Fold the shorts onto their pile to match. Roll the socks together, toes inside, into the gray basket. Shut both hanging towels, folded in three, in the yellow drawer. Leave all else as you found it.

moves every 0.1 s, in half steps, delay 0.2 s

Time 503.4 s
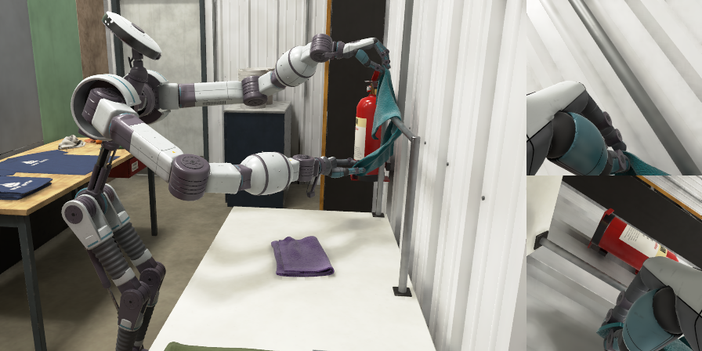C515 R591612688600505495505500600000t519542654i531558654m503561655e442597600 L613515707573567491433574509000t526456655i531435655m506441651e488547795

hold
R512510500504496510500 L496500502
R534512496508494520500 L496506502
R548508493508492526500 L498510504
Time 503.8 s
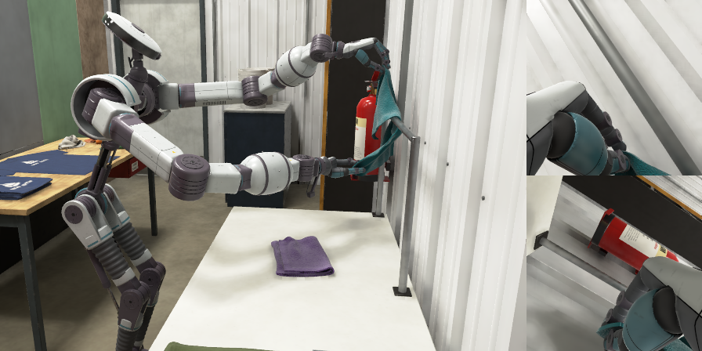C515 R591612688600505495505500600000t519542654i531558654m503561655e442597600 L613515707574567491433574509000t526456655i531435655m506441651e488547795

R548510493508492528500 L500514504
R550504491508492528500 L498512504
R548504489508492528500 L498514504
R546500491508492528500 L498514502
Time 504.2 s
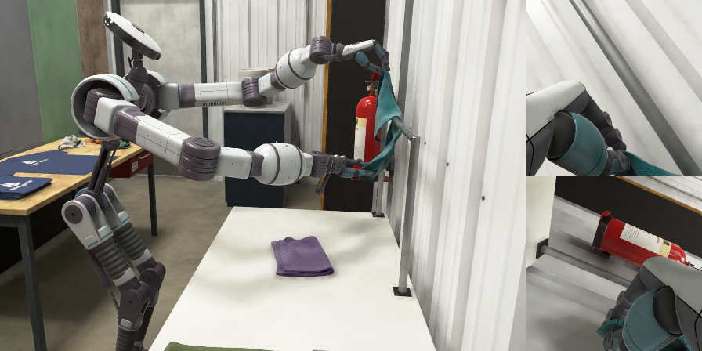C515 R601614687598522502499495600000t519543654i531558654m504560654e450583604 L613517707574567491433574508000t526456655i531435655m506441651e488549796

R542500493508494528500 L498514502
R536498494508494530500m503490495 L498514502
R530498492508494528500 L500516504
R524496494514498524500 L500518502e498506508
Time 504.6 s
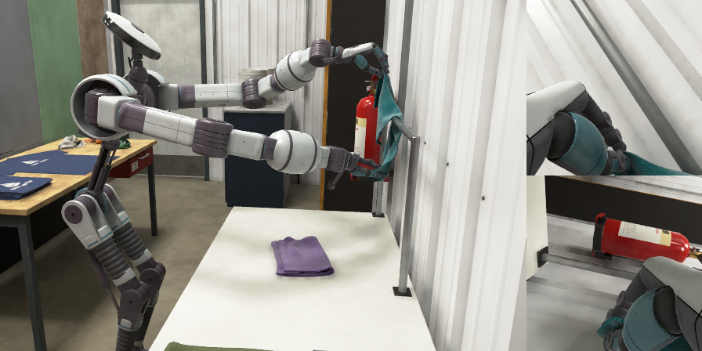C515 R610615686592539509496489599000t519543654i531558654m504559654e460568613 L613520708574567491434574508000t526456655i531435655m506441651e488551797

R518500496520504520500 L500518502e498506508
R516502498524508516500 L500516502e498506508
R514502498526510514500 L500516502
R512502500528512512500 L500516502
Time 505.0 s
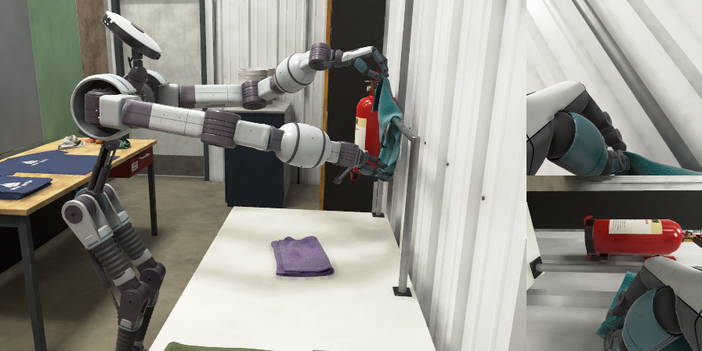C515 R614615685584552514498477597000t519543654i531558654m504559654e465563624 L613523709574567491434574508000t526456655i531435655m506441651e487553799

R512502498530514512500 L500518504
R512504498530514514500 L500518504
R512504500532514514500 L500520502
R512502500532514514500 L500516502
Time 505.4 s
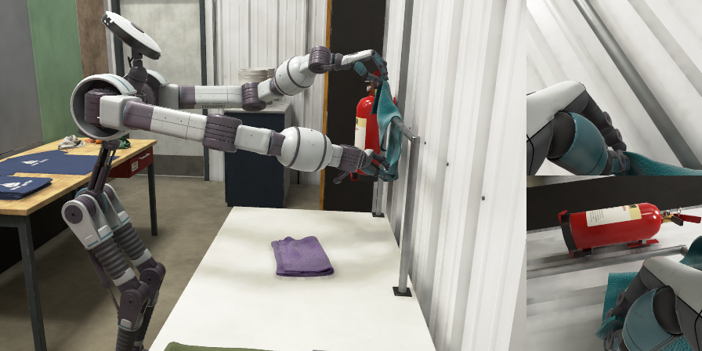C515 R616615685581556518508459591000t518543654i531558654m504559654e466567627 L612526709574567491434574508000t526456655i531435655m506441651e487555800

R508506500532514514500 L500512502
R510504500532514514500
R508504498534514514500
R508506500534514514500
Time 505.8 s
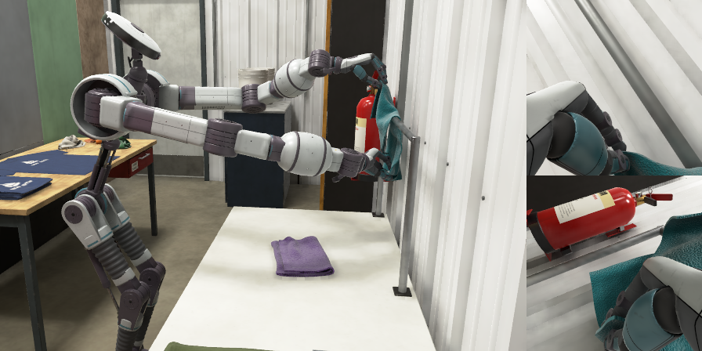C515 R618614686576560524521442579000t518543654i531558654m504560654e466571628 L612529710574567491434574508000t526456655i531435655m506441651e487557801

R508508498534516516500
R508506498532520514500
R506508498530524514500
R506508498530526514500
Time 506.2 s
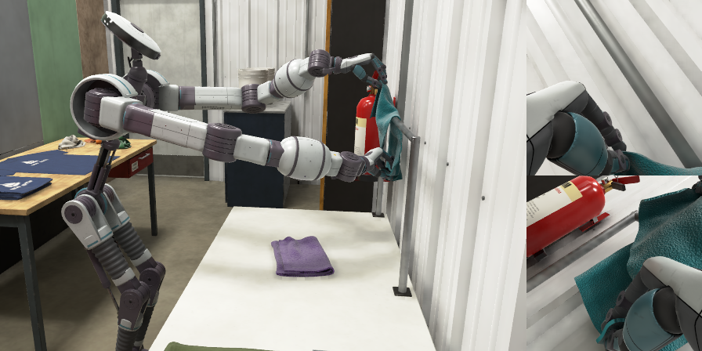C515 R619614686573561530535429561000t518543654i531558654m503560654e466575629 L612529710574567491434574508000t526456655i531435655m506441651e487557801

R506508500528526514500
R504510498518518508500
hold
hold
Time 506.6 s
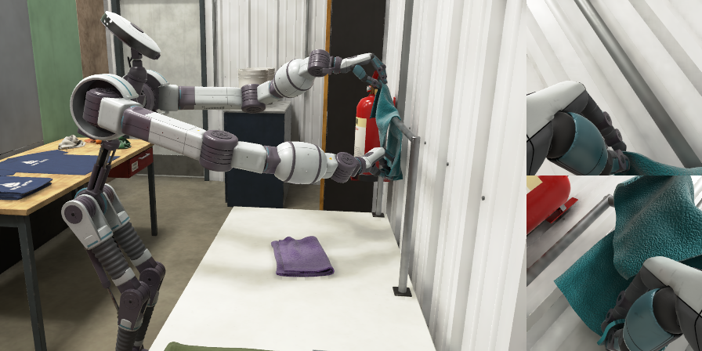C515 R620614686572562530550423540000t517543654i531558654m503561655e463581626 L612529710574567491434574508000t526456655i531435655m506441651e487557801

L504502498
hold
R502512498506504504500
R504510498516514510500
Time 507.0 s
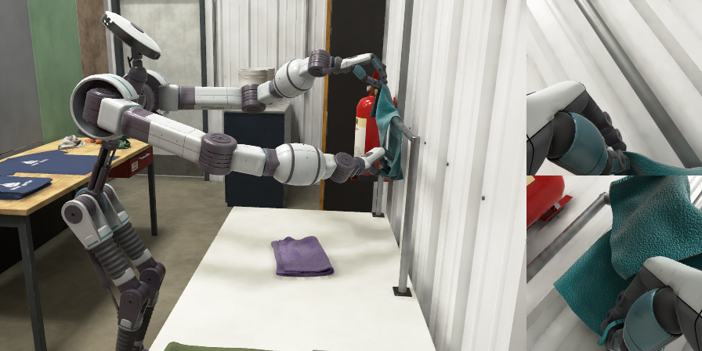C515 R620613686573561530550422538000t517544654i531558654m503561655e462584626 L612529710574567491434574508000t526456655i531435655m506441651e487557801

R506510498524522514500
R506508498528526514500
R506510496530528514500
R506510496530528516500
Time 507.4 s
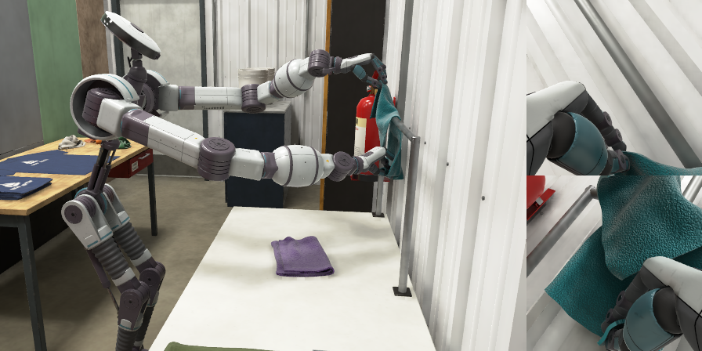C515 R621613687572562530557422525000t517544654i531558654m503562655e461588626 L612529710574567491434574508000t526456655i531435655m506441651e487557801

R508510494530528516500m504487493
R508512492530528514500
R506516492530528514500
R504514490530528514500
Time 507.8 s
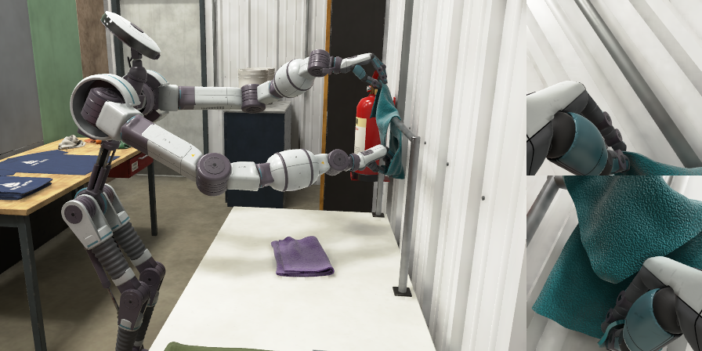C515 R621611687571563530567425499000t517544654i531558654m505563656e458604634 L612529710574567491434574508000t526456655i531435655m506441651e487557801

R504514490528528516500
R504516490528528516500
R504516490528528516500
R502522490528528514500e495520572
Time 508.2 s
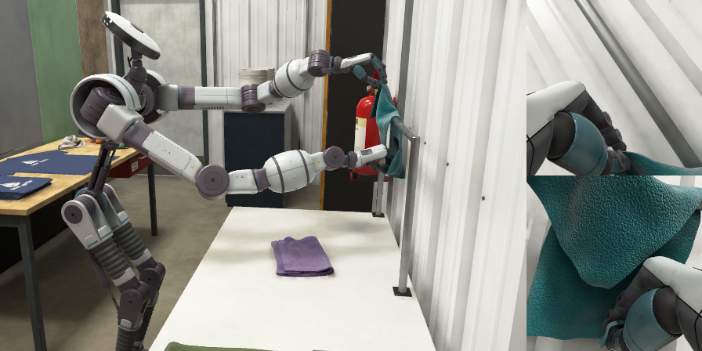C515 R622610687571563531570434474000t516545654i531558654m507565656e455616650 L612529710574567491434574508000t526456655i531435655m506441651e487557801

R504522490528528514500e499510554
R504524488528528516500e501502538
R504524488530526516500e504498528
R504524488530526516500e506492518
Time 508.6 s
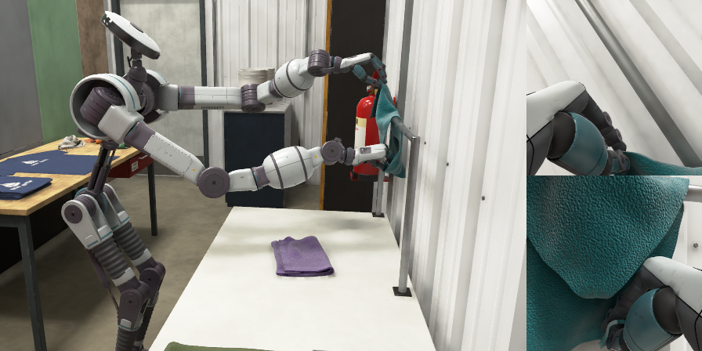C515 R622609688572563530568445451000t516545654i531558654m507565656e455619663 L612529710574567491434574508000t526456655i531435655m506441651e487557801

R504528486528524516500e508488512
R504528486528524516500e508486506
R504528486528524516500e510484504
R504530486528524516500e512482500
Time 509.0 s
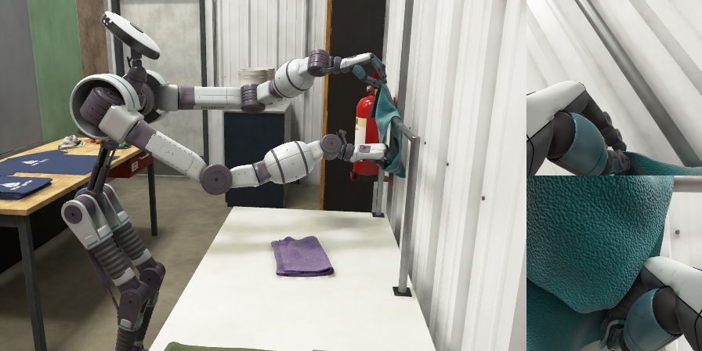C515 R622608688572563529563459434000t515546653i531558653m508565656e457617667 L612529710574567491434574508000t526456655i531435655m506441651e487557801

R504532486528522516500e512480498
R504532484528522516500e512476496
R504534484530522516500e514476496
R504536484530522514500e516476496
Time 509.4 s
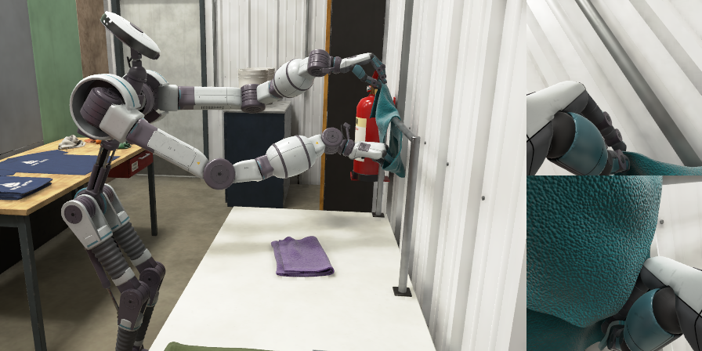C515 R622607688572563529555473421000t515546653i531558653m508565656e459613668 L612529710574567491434574508000t526456655i531435655m506441651e487557801

R506538484528522514500e514474496
R506536484528522516500e514472496
R504536484528522516500e516470496
R504540484528520516500e514472496
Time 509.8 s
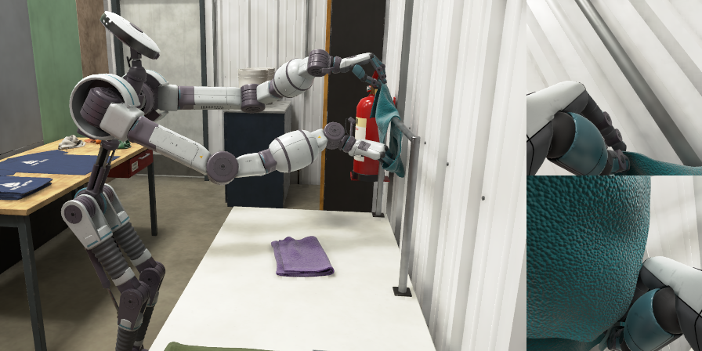C515 R622607689573563528545488412000t515546653i531557653m508565656e462607667 L611528710574567491434574508000t526456655i531435655m506441651e487557801

R504538482526518514500e510474498
R504542482520512512500e506488498
Re500500498
hold
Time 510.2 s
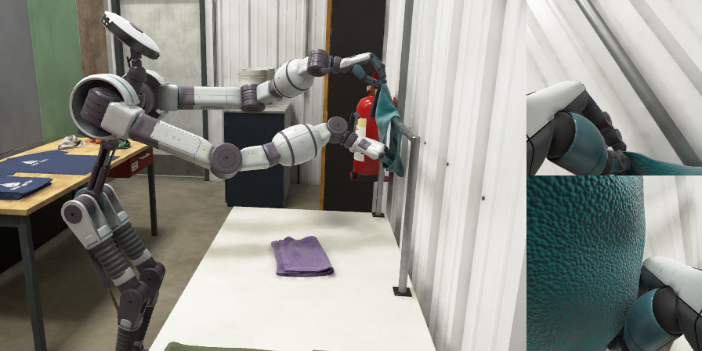C515 R622606689572563528535501407000t514545653i531557653m508564656e465600666 L611528710574567491434574508000t526456655i531435655m506441651e487557801

hold
hold
hold
hold
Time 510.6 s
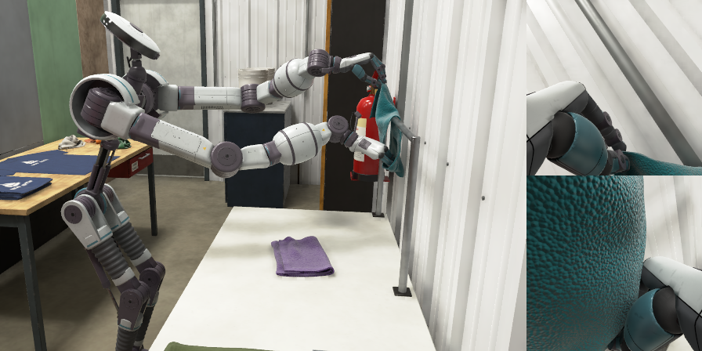C515 R622606689572563528535502406000t514545653i531557653m508564656e466599666 L611528710574567491434574508000t526456655i531435655m506441651e487557801

L510508494
L512510494
hold
hold
hold
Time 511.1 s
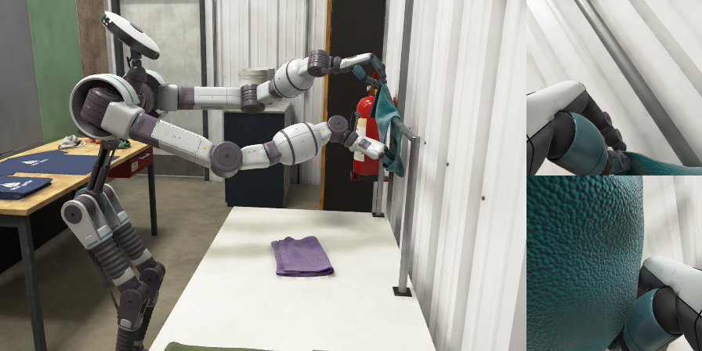C515 R622606689572563528535502406000t514545653i531557653m508564656e466599666 L612529710574567491434574508000t526456655i531435655m506441651e487557800

hold
R502550484
R502558484e496510490
R504564482e496508484
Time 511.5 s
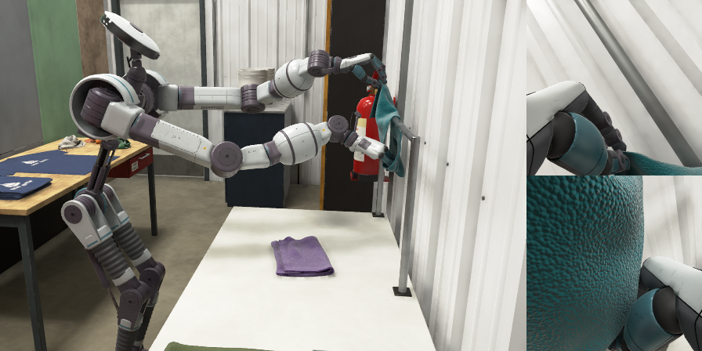C515 R622606689572563528535502406000t514545653i531557653m508564656e466599666 L612529710574567491434574508000t526456655i531435655m506441651e487557800

R504566480e496508484
R504564482e496512492
Re494512496
R506560482 L512508496
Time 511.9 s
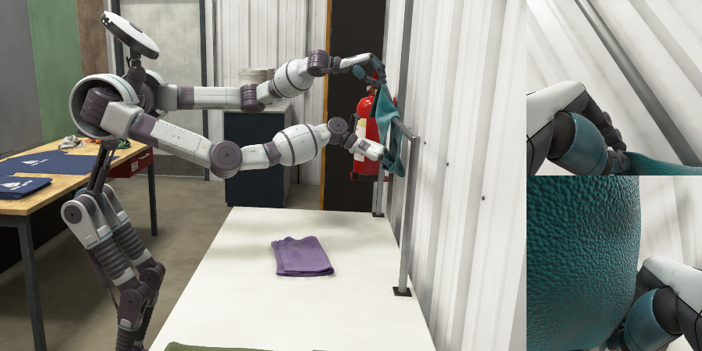C515 R622608689572563528535501406000t514545653i531557653m509564656e466598664 L611529710574567491434574508000t526456655i531435655m506441651e487557800

hold
hold
R504566482
R504574482
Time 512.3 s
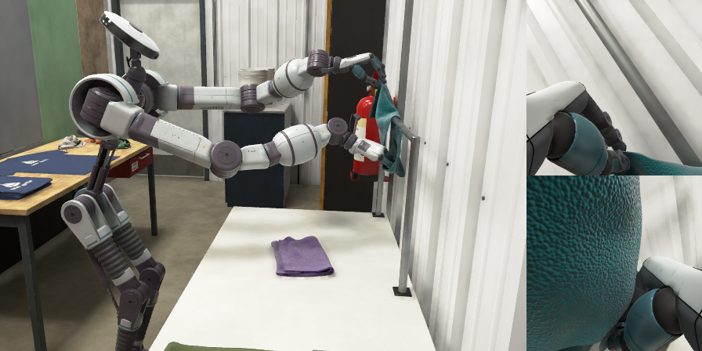C515 R622608689572563528535501406000t514545653i531557653m509564656e466598664 L611529710574567491434574508000t526456655i531435655m506441651e487557800

R506580480
R506582480
R506580480
hold
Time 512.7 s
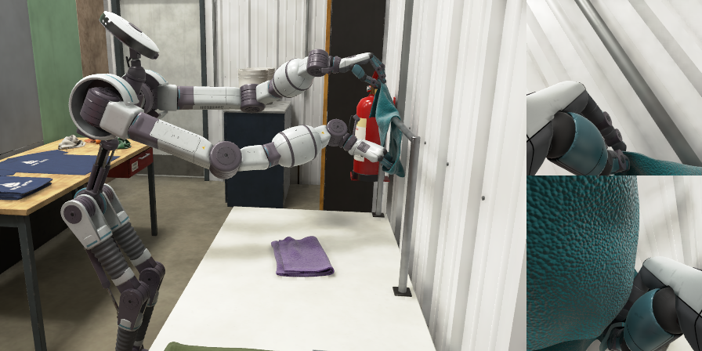C515 R622609689573563528535500406000t514545653i531557653m509565656e466599664 L611528710574567491434575508000t526456655i531435655m506441651e487557800

hold
hold
hold
hold
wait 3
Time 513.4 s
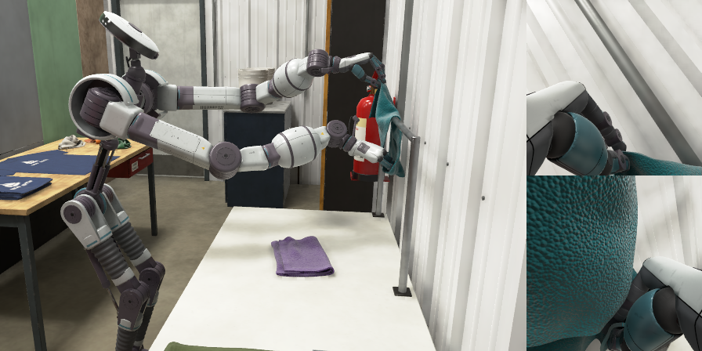C515 R621609689573562528535500406000t514545653i531557653m509565656e465600664 L611528710574567491434575508000t526456655i531435655m506441651e487557800

hold
hold
hold
hold
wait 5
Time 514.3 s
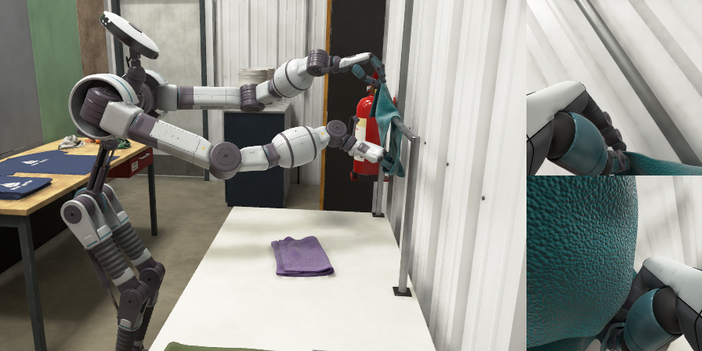C515 R621609689573562528535500406000t514545653i531557653m509565656e466600664 L611528710574567491434575508000t526456655i531435655m506441651e487557800

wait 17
R506574480
R506560480
R506548484514504510500
R508548494524504508500
R508552508534504506500e498504500
R508554518540502507500e498502494
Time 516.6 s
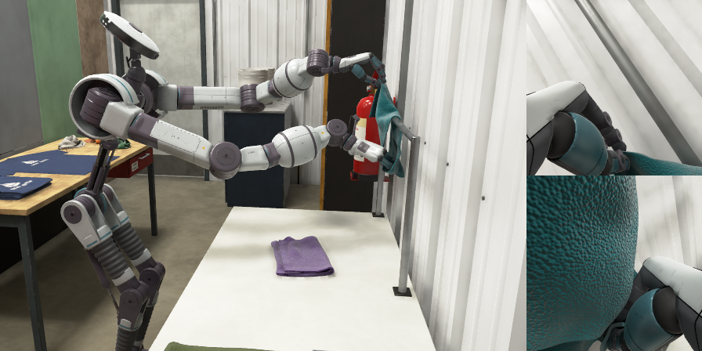C515 R621609689573563528535501406000t514545653i531557653m509565656e466599664 L611528710574567491434575508000t526456655i531435655m506441651e487557800

R508554520540502505500e496506500
R510554522540502505500e496514508
R510554524538502506500e496512506
R508556516528500508500e496512502
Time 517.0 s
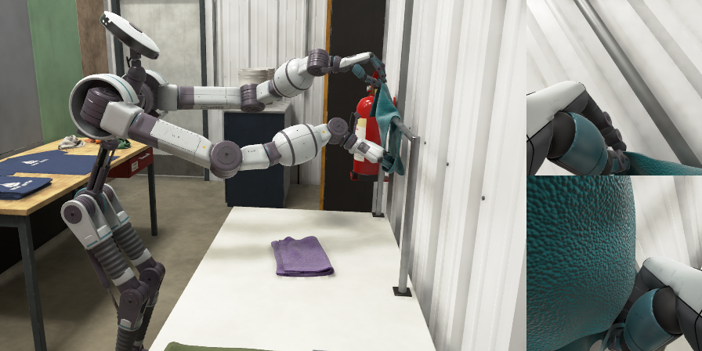C515 R622607694574555538535517408000t514545653i531557653m509565656e466598664 L611528709574567491434575508000t526456655i531435655m506441651e487557800

R508556504518500508500e496510502
hold
hold
hold
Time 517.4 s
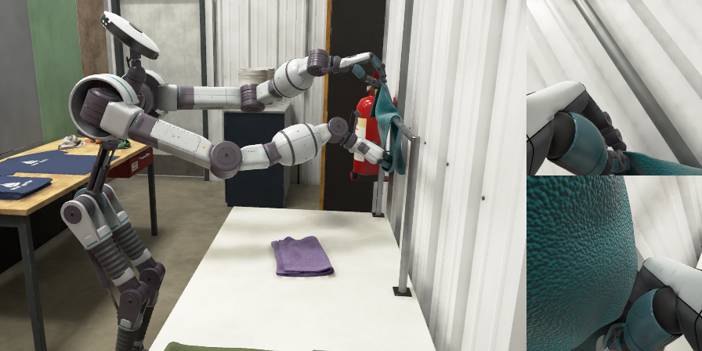C515 R623606698574549546536528411000t514545653i531557653m509565656e466598664 L611528709574567491434575509000t526456655i531435655m506441651e487557800

R508554512522502506500e496508502
R510550524534502506500e498504498
R512546532540500505500e498508504
R512546532540498507500e496514512
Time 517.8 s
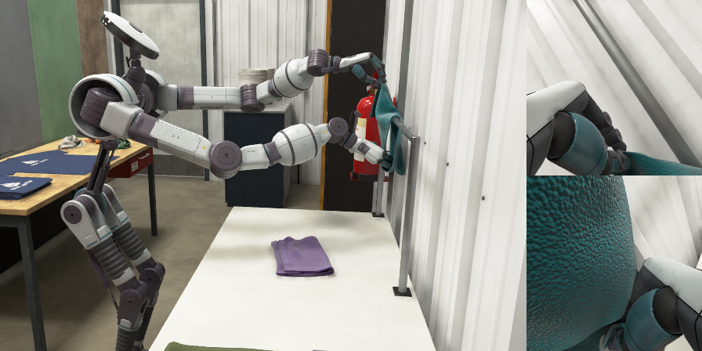C515 R623606698575547547536531412000t514545653i531557653m509565656e466598663 L611528709574567491434575508000t526456655i531435655m506441651e487557800

R510542538540498504500e496512510
R510540538538500504500e498506502
R510544530528500506500
R508550520518498508500
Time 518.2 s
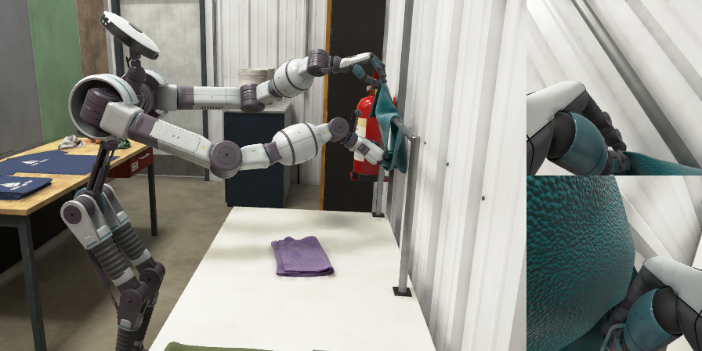C515 R624603703576535555537547420000t514545653i531556653m509564656e466598663 L611528709574567491434575509000t526456655i531435655m506441651e487557800

hold
hold
hold
R510540526522498506500
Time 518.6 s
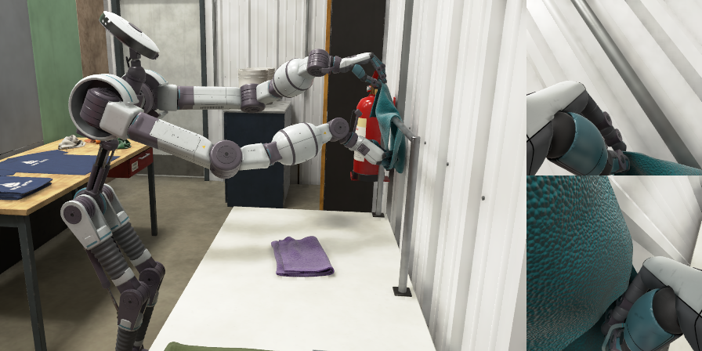C515 R624602705576529558537553424000t514545653i530556653m509564656e466597662 L611528708574567491434575509000t526456655i531435655m506441651e487557800

R512530534532498504500
R511524540538498504500
R509522542538498504500e498506510
R509514546542496503500e500502502
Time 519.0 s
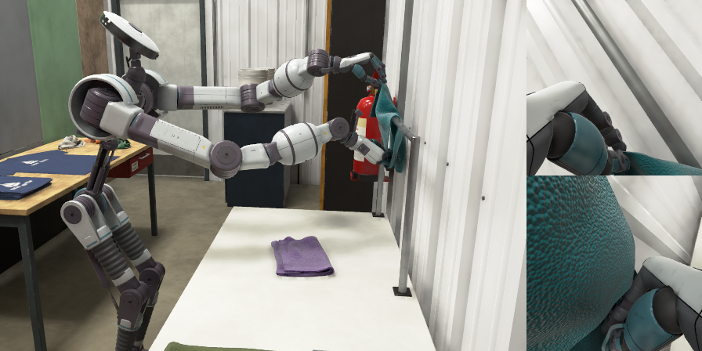C515 R624600707576524560538559429000t514545653i530556653m509565656e466598663 L611528709574567491434574509000t526456655i531435655m506441651e487557800

R509510544540496503500i498483491e498502506
R508518538530496502500
hold
hold
